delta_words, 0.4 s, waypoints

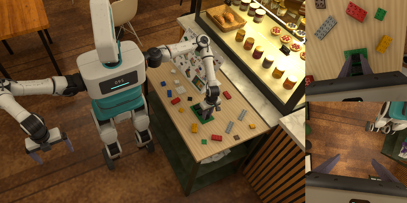R -451 996 456, 0 100 0, 91 0 42, 128. L 332 1329 875, 0 100 0, -90 0 -43, 32. Base. Camera 2146, -1 80 60, 100 2 0

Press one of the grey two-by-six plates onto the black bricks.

R right 0 L up 10 tipaway 0 open 12 B500500500
